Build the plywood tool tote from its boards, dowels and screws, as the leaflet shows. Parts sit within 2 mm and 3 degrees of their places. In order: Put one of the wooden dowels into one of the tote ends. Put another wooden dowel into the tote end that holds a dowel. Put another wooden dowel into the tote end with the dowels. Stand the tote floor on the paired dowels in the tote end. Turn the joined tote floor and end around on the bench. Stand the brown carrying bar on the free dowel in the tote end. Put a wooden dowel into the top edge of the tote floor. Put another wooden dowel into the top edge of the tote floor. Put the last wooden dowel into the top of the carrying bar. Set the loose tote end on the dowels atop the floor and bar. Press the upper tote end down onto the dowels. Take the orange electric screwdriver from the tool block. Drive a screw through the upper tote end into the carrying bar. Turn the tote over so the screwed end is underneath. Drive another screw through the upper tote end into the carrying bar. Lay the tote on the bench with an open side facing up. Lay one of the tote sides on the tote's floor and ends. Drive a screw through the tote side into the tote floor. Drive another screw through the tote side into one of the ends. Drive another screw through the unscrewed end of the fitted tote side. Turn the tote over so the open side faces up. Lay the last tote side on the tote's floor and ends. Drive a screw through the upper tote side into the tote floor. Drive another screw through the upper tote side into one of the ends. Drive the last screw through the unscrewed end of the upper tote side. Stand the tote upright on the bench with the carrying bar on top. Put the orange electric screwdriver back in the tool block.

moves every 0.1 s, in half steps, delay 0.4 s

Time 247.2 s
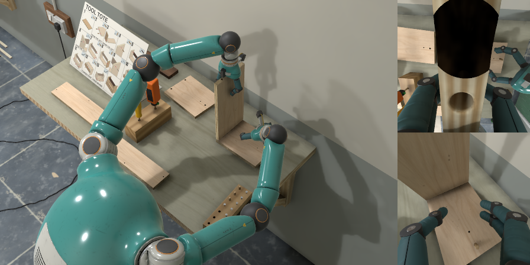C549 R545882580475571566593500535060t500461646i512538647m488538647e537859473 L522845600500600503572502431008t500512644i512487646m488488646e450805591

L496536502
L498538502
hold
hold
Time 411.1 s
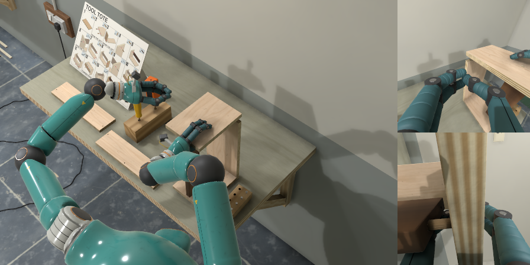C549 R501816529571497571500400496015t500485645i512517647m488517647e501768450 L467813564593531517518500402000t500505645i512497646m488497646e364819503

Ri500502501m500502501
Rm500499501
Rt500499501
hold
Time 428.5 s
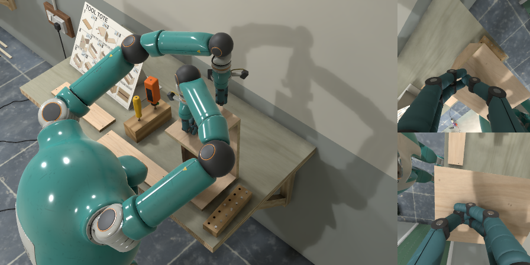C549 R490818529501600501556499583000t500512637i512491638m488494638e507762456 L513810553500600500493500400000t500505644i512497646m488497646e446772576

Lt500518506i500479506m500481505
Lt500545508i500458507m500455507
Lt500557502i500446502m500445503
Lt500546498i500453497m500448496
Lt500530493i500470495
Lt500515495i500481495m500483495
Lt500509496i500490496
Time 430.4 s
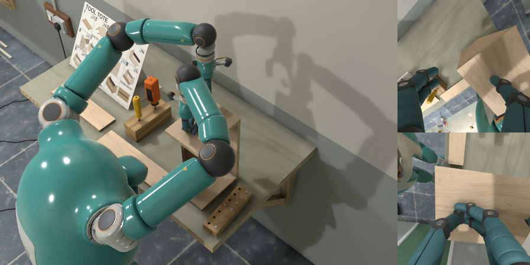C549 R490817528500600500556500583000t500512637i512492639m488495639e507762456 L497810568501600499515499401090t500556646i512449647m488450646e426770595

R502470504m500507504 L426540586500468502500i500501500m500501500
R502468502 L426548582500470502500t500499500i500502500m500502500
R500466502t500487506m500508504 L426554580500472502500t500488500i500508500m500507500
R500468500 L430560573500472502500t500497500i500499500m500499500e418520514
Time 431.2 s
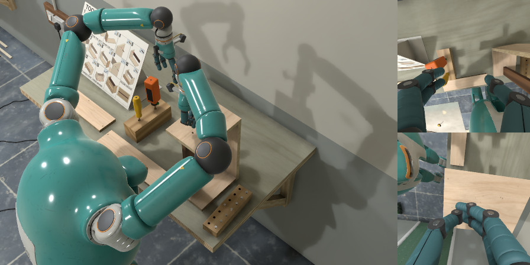C549 R490806528500600500556500583000t500507640i512494642m488496643e504757456 L463823604501600499559499419066t500543646i512460647m488460646e387778611

R502482500i500512506m500510505 L490550512
R502488500t500487506 L498540502
R500492500t500487505m500511505 L500528500500500500500
Rt500486505i500513506 L502516500
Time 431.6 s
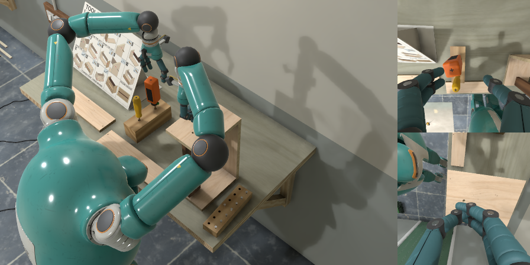C549 R490800528500600500556500583000t500506639i512493642m488496643e503756457 L452837615500600499570499428072t500545646i512456647m488456646e377783612

hold
Rm500512505
L500502500
Ri500514507m500513506
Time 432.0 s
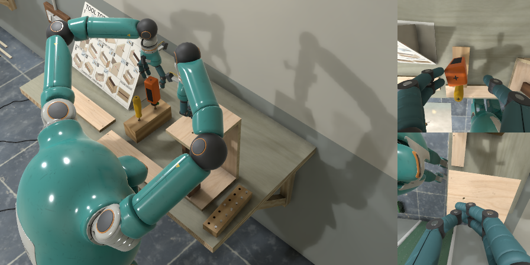C549 R490797528500600500556500583000t500505639i512493642m488496643e502755457 L451844616500600500571500429072t500546646i512456646m488456646e376784612

Rt500486505
hold
hold
R502500500
Rt500487505
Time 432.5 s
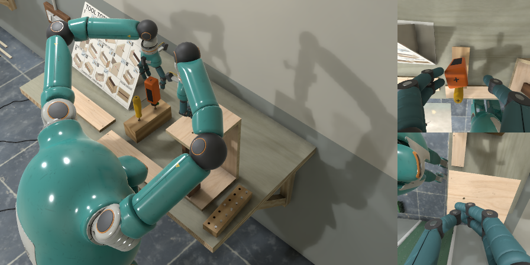C549 R490797528500600500556500583000t500504638i512491642m488494642e502755457 L451844616500600500571500429072t500546646i512456646m488456646e376784612

L498498500
Rt500486505
Ri500516507
Rt500486505
Rt500487504i500516507
hold
Ri500515507m500514506
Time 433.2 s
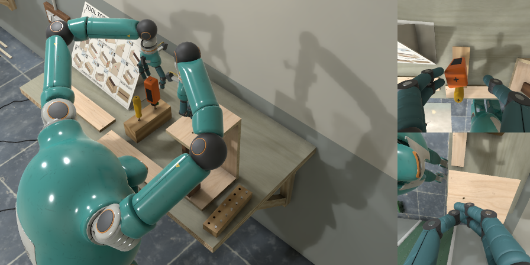C549 R490797528500600500556500583000t500503637i512491641m488493642e502755457 L451844616500600500571500429072t500546646i512456646m488456646e376784612

Rt500488504
Ri500515507
Rt500488504m500514507
Rt500489504i500515507
Rm500514507
L500502500500498500500
L498504500500494500500
L496510502500490500500
L492516504500484500500
L490526506500476500500
Rt500489503 L488534506500474500500
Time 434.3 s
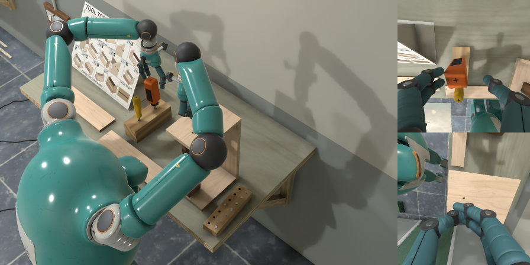C549 R490797528500600500556500583000t500502637i512489641m488492641e502755457 L451844616500600500572500430072t500546646i512456646m488456646e376784612

L490542506500478500500
Rt500489504i500516508m500515507 L494548504500486500500
Ri500516508m500515507 L498550502500492500500
L500548500500496500500
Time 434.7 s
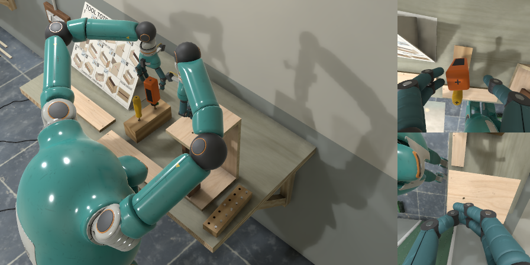C549 R490797528500600500556500583000t500502637i512489641m488492641e502755457 L449848617500600500581500441072t500546646i512456646m488456646e374785613

Rt500464510i500517507m500516507 L500544500
Rt500428506i500516507m500515507 L500538500
L500532500
Rt500449500i500511505m500509504 L500522500
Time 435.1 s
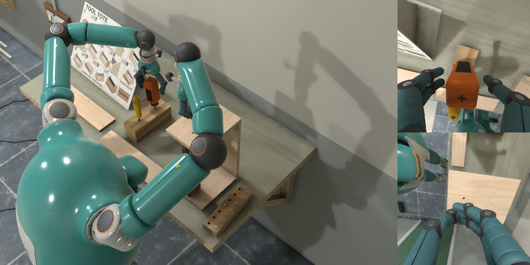C549 R490797528500600500556500583000t500501636i512489641m488491641e502755457 L448859618500600500586500449072t500546646i512456646m488456646e375788613

Rt500503499i500492495m500490494 L500514500
Rt500532500i500479487m500478486 L500506500
Rt500540498i500477484m500476484 L500504500
Rt500493498i500511506m500512506
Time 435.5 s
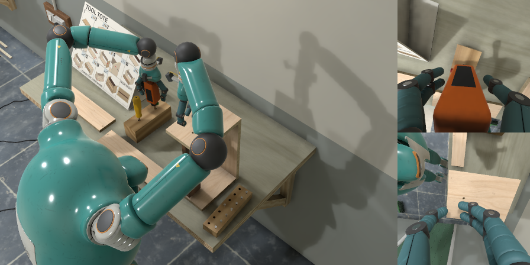C549 R490797528500600500556500583048t500439645i512503647m488504647e502755457 L448866618500600500586500449072t500546646i512456646m488456646e375790614

Rt500488499i500519511m500519511
Rt500495499
Rt500504499
Rt500504500
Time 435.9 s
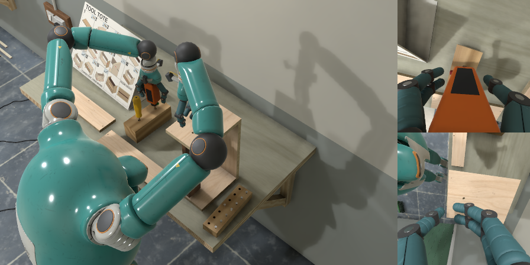C549 R490797528500600500556500583001t500466645i512484635m488484635e502755457 L448868618500600500586500449072t500546646i512456646m488456646e376791614

Rt500505500i500501500
Rt500505501
Rt500505501 Lt500495500i500505500m500505500
Rt500505501
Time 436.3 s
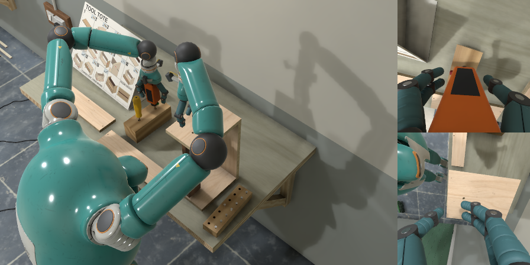C549 R490797528500600500556500583031t500456644i512504647m488504647e502755457 L448868618500600500586500449072t500546646i512456646m488456646e376791614

Rt500505501 Li500505500m500505500
Rt500505500 Lt500495500i500505500m500505500
Rt500505500 Lt500495500i500505500m500505500
Rt500506500 Lt500495500i500505500m500505500
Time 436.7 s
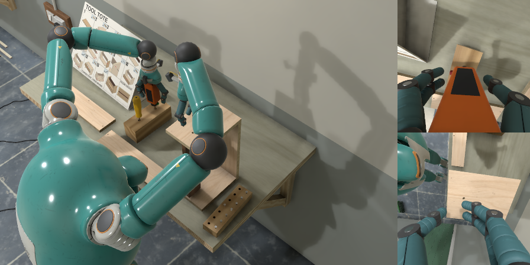C549 R490797528500600500556500583027t500461645i512504647m488504647e502755457 L448868618500600500586500449068t500543646i512458647m488458646e376791614

Rt500505500 Lt500495500i500505500m500505500
Rt500505500 Lt500495500i500505500m500505500
Rt500506500 Lt500495500i500505500m500505500
Rt500506500 Lt500495500i500505500m500505500
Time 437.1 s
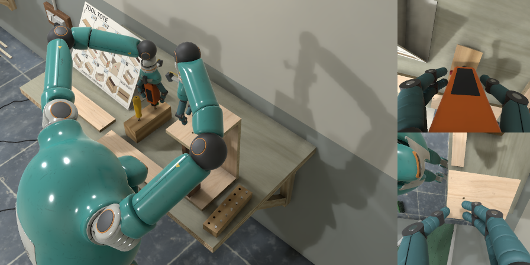C549 R490797528500600500556500583020t500467646i512504647m488504647e502755457 L448868618500600500586500449057t500538646i512463647m488464646e376791614

Rt500506500 Lt500495500i500505500m500505500
Rt500506500 Lt500495500i500505500m500505500
Rt500506500 Lt500499500i500505500m500501500
Rt500506500 Li500501500
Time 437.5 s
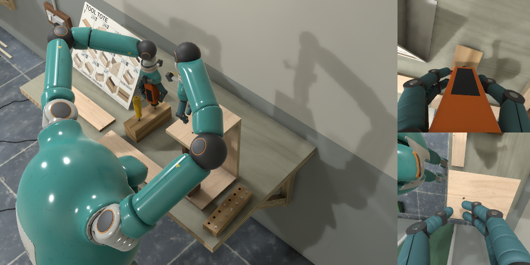C549 R490797528500600500556500583014t500474646i512504647m488504647e502755457 L448868618500600500586500449046t500532646i512469647m488469647e376791614

Rt500506500 Lt500488497i500507498m500508498
Rt500506500 Lt500473490i500518494m500519494
Rt500506500 Lt500462482i500528489m500529489
Rt500506500 Lt500463481i500529489m500529489
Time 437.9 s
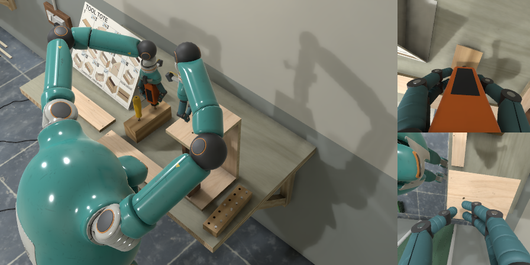C549 R490797528500600500556500583006t500481646i512504647m488504647e502755457 L448868618500600500586500449040t500530646i512473647m488472647e376791614

Rt500506500 Li500529489m500530489
Rt500506500
Rt500514493i500489495m500489495
Rt500520488i500483491m500483491
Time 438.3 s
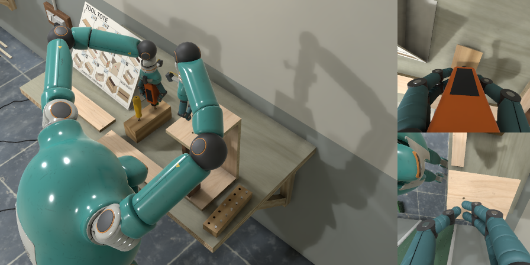C549 R490797528500600500556500583000t500488646i512504647m488504647e502755457 L448868618500600500586500449035t500526645i512474646m488474646e376791614

Rt500520488i500483491m500483491
Rt500520487i500483490m500483490
Rt500516490i500487493m500487493
Rt500510494i500492496m500492496 L500496500
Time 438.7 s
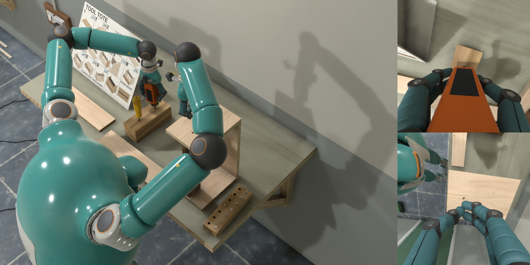C549 R490797528500600500556500583000t500496645i512502646m488502646e502755457 L448868618500600500586500449035t500526645i512474646m488474646e376791614

Rt500505497i500495498m500496498
Rt500499499i500500499m500500499
Rt500497500i500502500m500502500
hold
Ri500501501m500501501
L500494500e500490498
R500498500502500500500 L500486500
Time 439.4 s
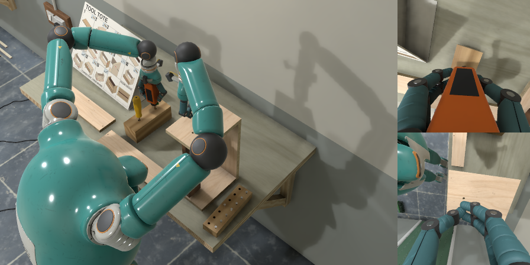C549 R490797528500600500556500583000t500494643i512502645m488502645e502755457 L448868618500600500586500449035t500526645i512474646m488474646e375791614

R502494500 L498474500
R502492500504502500500 L498460498
R504490500506504500500t500501501 L500448498
R506486498508504498500i500499500m500499500e498490482 L500438498
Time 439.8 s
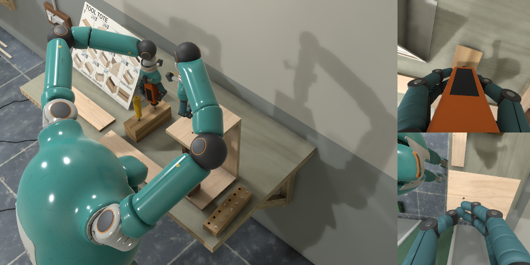C549 R490797529500600500556500583000t500494644i512503646m488503646e502755457 L448867618500600500586500449035t500526645i512474646m488474646e376789614

R506484498510504498500t500501500 L500438494502504502500
R506480498512504500500 L500438484502508500500
R510478500514506500500i500499499 L501446460500518498500
R512474500516508500500 L503452436500530496500
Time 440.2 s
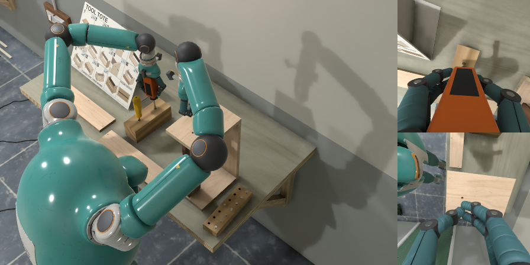C549 R491795529500600505558496581000t500494644i512503646m488503646e502754455 L448857618500600500586500449035t500526645i512474646m488474646e374787613

R512470498518508498500 L504456410500542496500
R512468498520508498500t500501500 L506460390500550494500
R512468498520508498500m500499499 L506464382500556494500
R514466498520508500500i500499500 L505466380500558494500e524480497
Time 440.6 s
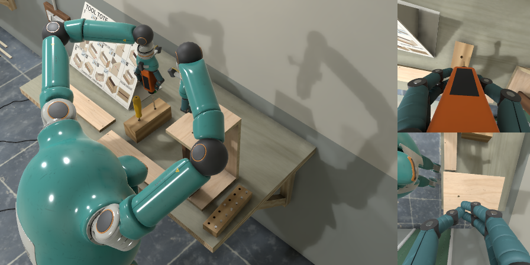C549 R493790529502599515561487578000t500494644i512503646m488503646e503753450 L448845610502600501578499438035t500526645i512474646m488474646e372783612

R514466500522508500500e499492464 L505466380500558494500e534478497
R514466500522510498500m500498500e497492464 L505464380500556494500e546478497
R512462498522510498500 L507462380500556492500e554476495
R512466500520508500500i500498499 L507466378500558494500e570472491
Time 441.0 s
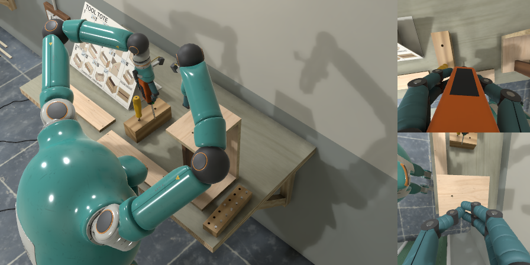C549 R496783529505596529566475571000t500494644i512503646m488503646e504752443 L449837585507600499548496412035t500526645i512474646m488474646e375780611

R514466500520508500500 L507466380500558494500
R516468500522510498500m500499499 L507466380498556494500
R514466498522510498500 L511468380500556494500
R512466498522508498500 L518472382502554494500e605468456
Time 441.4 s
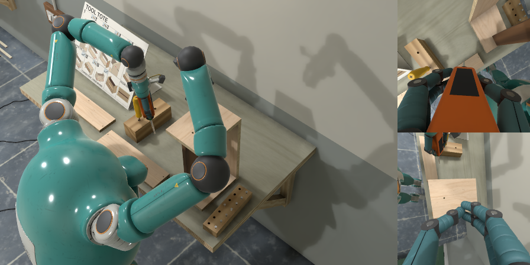C549 R499775529508590543570464562000t500494644i512503646m488503647e503751436 L451829559511599496507496400035t500526645i512474646m488474646e388775610

R512464500522508498500 L530480381502554494500e613470442
R512466500520510500500 L540488383502552496500e617476430
R514470500520510500500 L548496387504548496500e614484420
R514466500522508498500 L552498387506548494500e608488408
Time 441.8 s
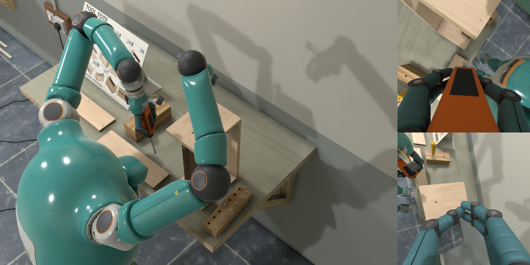C549 R502768529513582556573453550000t500494644i512503646m488503646e503751429 L453823533513599492466497406035t500526645i512474646m488474646e408768603

R512462498522508498500 L554500389506548494500e594494404
R512466498520510498500 L556504395506544496500e582504404
R512466500522510498500 L566516415506534500500e570514411
R512470502520508500500 L577532438506522504500e560526423
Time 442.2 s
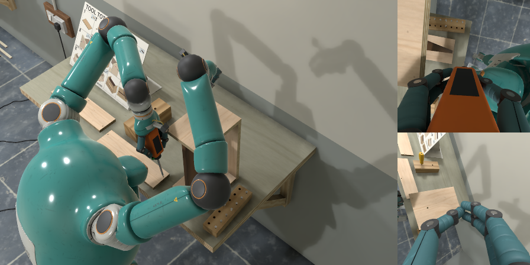C549 R505760529519572567575446537000t500494644i512503646m488503646e503751424 L463822508513599490433502426035t500526645i512474646m488474646e433764585

R514472502518508500500 L589548464506508506500e553538439
R512470502518508498500 L600562482506498508500e549546443
R508474502516506498500 L602568494506494510500e543552445
R506476500514506500500 L600568498506492510500e539554443
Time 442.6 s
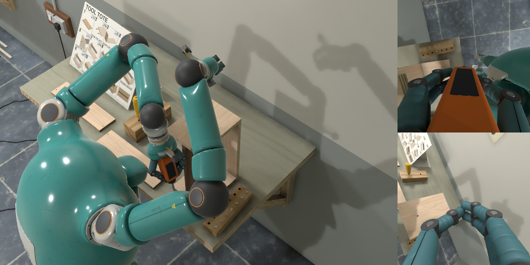C549 R509752529525559576577440522000t500494644i512503646m488503646e502751420 L479827488510599493416504447035t500526645i512474646m488474646e449767565

R506480500512504500500 L586566500506492508500e531550447
R508486500510504500500 L566566503506492506500
R506486500510504498500 L542556505
R502490500508504498500 L522546504500498502500
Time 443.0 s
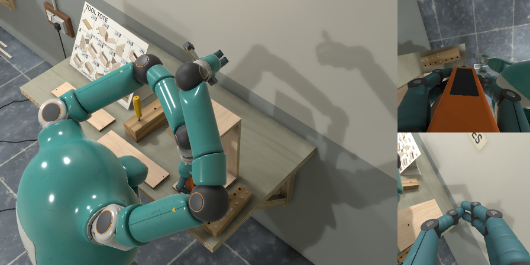C549 R510746529529551581577437512000t500494644i512503646m488503646e502751417 L497840485503600497417501444035t500526645i512474646m488474646e459778552

R500494502 L508532504500498500500
R500496502502500500500 L502518502
R500498500502500500500 L500508502
hold
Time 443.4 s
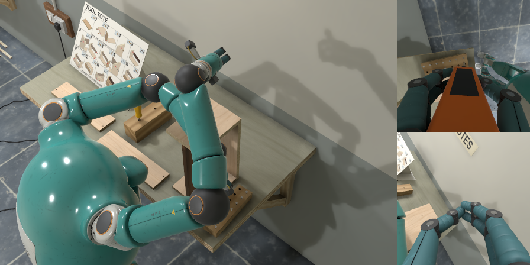C549 R512744529532545583576436505000t500494644i512503646m488503646e502752416 L507852485499600500419500442035t500526645i512474646m488474646e463787545

hold
R500500500
hold
hold
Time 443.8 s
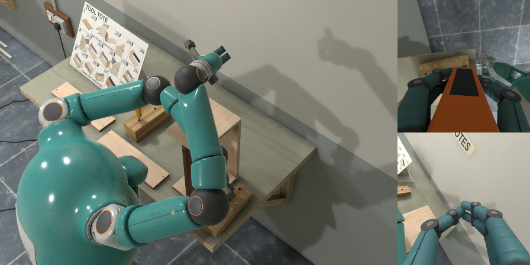C549 R512743530533544584576435504000t500494644i512503646m488503646e502752416 L507855486500600500419500441035t500526645i512474646m488474646e463788545

hold
hold
hold
R500500502
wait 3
L500502498
L498512494
L498520494
L500516496
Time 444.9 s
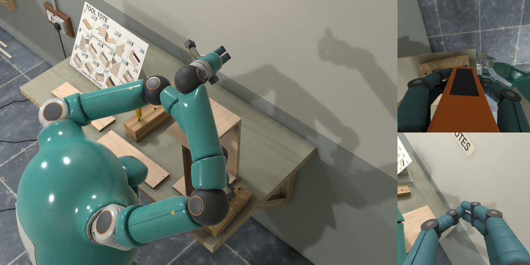C549 R512743530533544584576435504000t500494644i512503646m488503646e502752416 L507855486500600500419500441035t500526645i512474646m488474646e463788545

L500508498
L500504500
L500504500
L500504500
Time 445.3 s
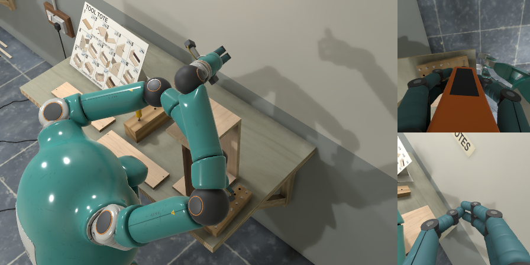C549 R512743530533544584576435504000t500494644i512503646m488503646e502752416 L507859485500600500419500441035t500526645i512474646m488474646e463790544

L500506500
L500506500
L498506500
hold
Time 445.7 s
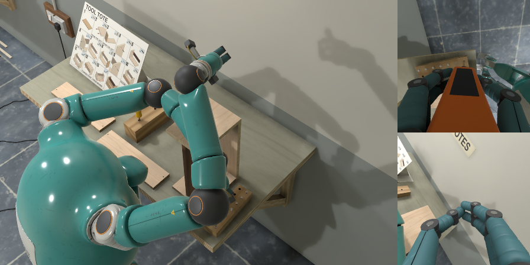C549 R512743530533544584576435504000t500494644i512503646m488503646e502752416 L507860485500600500419500441035t500526645i512474646m488474646e464791544

Lt500464483i500530488m500530488
hold
L500504502
hold
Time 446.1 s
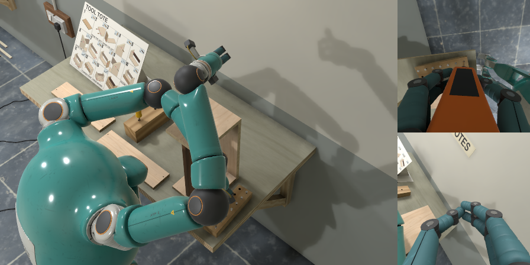C549 R512743530533544584576435504000t500494644i512503646m488503646e502752416 L507860485500600500419500441035t500526645i512474646m488474646e463791544

hold
hold
hold
hold
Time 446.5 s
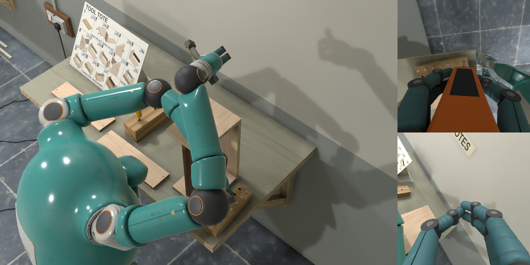C549 R512743530533544584576435504000t500494644i512503646m488503646e502752416 L507860485500600500419500441035t500526645i512474646m488474646e464791545

hold
hold
hold
R504504498498502506500i500499500 L500502500
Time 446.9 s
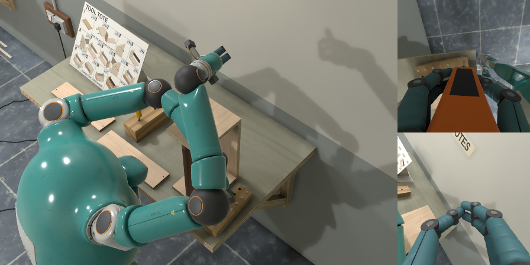C549 R512743530533544584576435504000t500494644i512503646m488503646e502752416 L507860485500600500419500441035t500526645i512474646m488474646e464791545

R510510496496506514500t500490502i500511502m500511502 L500498500
R520518494495512528500t500470503i500525503m500525503 L498490500
R526524489491518538500t500462501i500539501m500539501 L498480500
R532530487489522548500t500466499i500532500m500538499 L500470500
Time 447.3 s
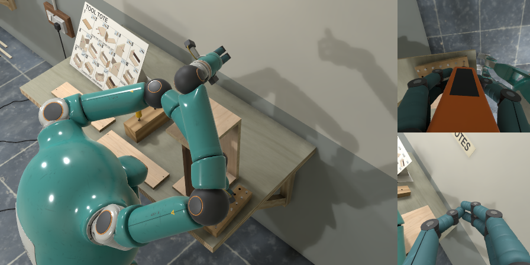C549 R512744530532545583577437504000t500494644i512503646m488503646e502752416 L507860485500600500419500441035t500526645i512474646m488474646e464791545

R538534487487524554500i500526498e502496522 L500464500
R542538487485526558500t500490499m500513498 L502460502
R540536485485526558500 L502454504
R540538487485526558500i500503499 L502448508
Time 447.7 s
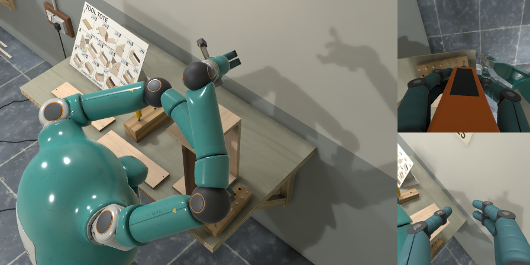C549 R517749527528557577591460497061t500458647i512536649m488537649e503752418 L507857485500600500419500441035t500526645i512474646m488474646e463789545

R542538487485526558500 L504436514
R540538487485526558500 L506424520
R538542485485526556500 L507416526
R528548485485524556500 L509408530
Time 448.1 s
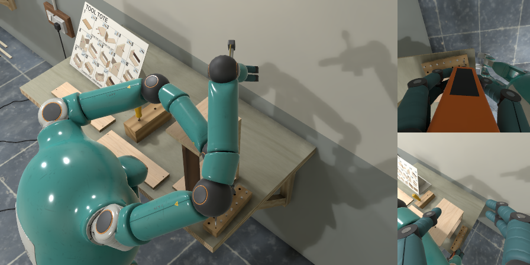C549 R526757524512574566598501480084t500449646i512550647m488550647e505754424 L507847486500600500419500441035t500526645i512474646m488474646e462784545

R520556488485522558500 L511404532
R512566488485522558500 L511402532
R506572488485522558500e524538503 L511404532
R502574488485520560500e524542499 L509404532
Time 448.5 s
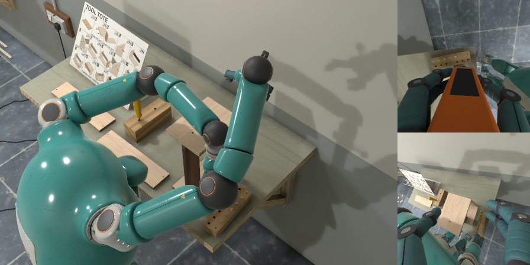C549 R533766520490581558583539461084t500449646i512550647m488550647e509758430 L509830491500600500419500441035t500526645i512474646m488474646e459776546

R498576488483520560500 L505404532
R498580488483520560500 L503406536
R498576488485520558500 L499408538e478456478
R496578488485518558500 L491408542e474452479
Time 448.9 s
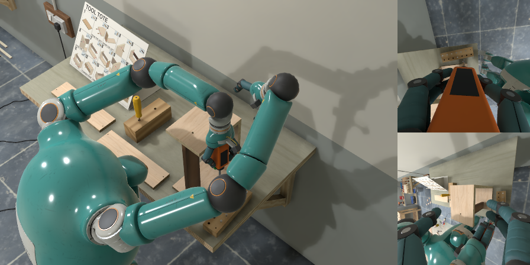C549 R533781518463576554552565444084t500449646i512550647m488550647e514766432 L511809498500600500419500441035t500526645i512474646m488474646e455767544

R490582488483518558500 L485410542502500500500e474460479
R480590488481520558500 L479412544e472460479
R468602489481520558500 L473424547e464458489
R458608491481518556500 L461434549e456452515
